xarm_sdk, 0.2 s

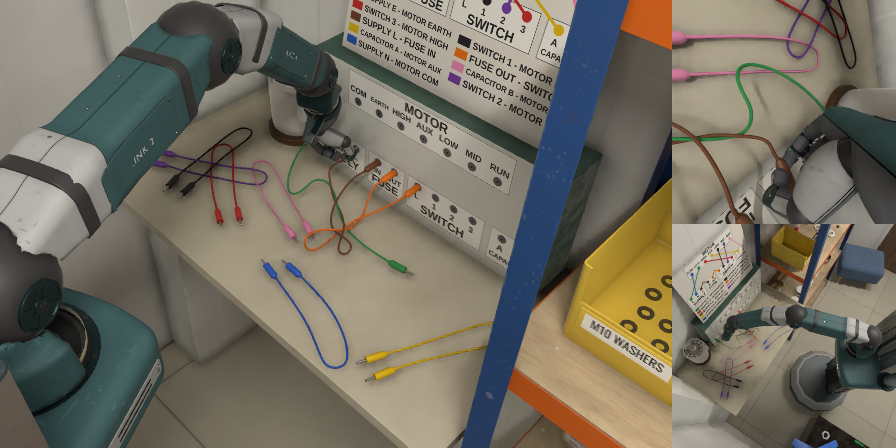R 755 -137 872, 17 -63 -76, 43 74 -52, 0, tips 20 37 105, 19 57 107, 7 45 63. Base. Camera -258 -393 1717, 69 19 -70, 27 -96 1
arm.set_servo_cartesian([754.9, -136.6, 871.9, -145.5, 23.4, 165.1])
arm.set_gripper_position(0)
arm.move_thumb(20.1, 36.9, 105.2)
arm.move_index(18.6, 57.0, 107.1)
arm.move_middle(6.5, 44.7, 62.9)
base.move(0.0, 0.0, 0.0)

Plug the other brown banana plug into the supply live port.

arm.set_servo_cartesian([746.3, -131.9, 873.7, -145.6, 23.5, 165.0])
arm.move_thumb(19.9, 53.5, 96.1)
arm.move_index(22.5, 39.9, 96.1)
arm.move_middle(6.5, 44.7, 63.0)
base.move(0.1, 0.0, 0.0)
